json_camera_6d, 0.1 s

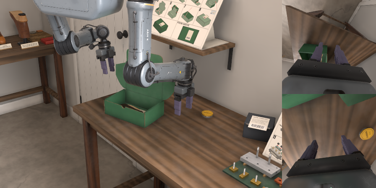R 195 69 1666, 0 91 41, 66 -31 68, 78. L -173 -126 1933, 14 94 32, 66 -33 68, 40. Base. Camera 850, 0 -91 -42
{"right": {"position": [0.195, 0.069, 1.666], "rotation": [-0.752, -0.271, 0.601, 0.659, -0.314, 0.684], "gripper": 0.078}, "left": {"position": [-0.173, -0.126, 1.933], "rotation": [-0.739, -0.116, 0.663, 0.659, -0.326, 0.677], "gripper": 0.040}, "base": [0.000, 0.000, 0.000]}

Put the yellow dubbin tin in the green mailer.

{"right": {"position": [0.201, 0.074, 1.672], "rotation": [-0.752, -0.271, 0.601, 0.659, -0.313, 0.684], "gripper": 0.078}, "left": {"position": [-0.173, -0.126, 1.933], "rotation": [-0.739, -0.116, 0.663, 0.659, -0.326, 0.677], "gripper": 0.040}, "base": [0.000, 0.000, 0.000]}
